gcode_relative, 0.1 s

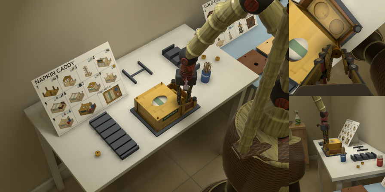R 367 250 123, 1 -1 -100, -42 -91 0, 23. Base. Camera -621 863 1447, 61 -25 -75, -38 -92 0

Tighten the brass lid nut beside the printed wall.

G91 G1 X0.0 Y0.3 Z0.8 A-0.2 B0.2 C-11.6 S13.0
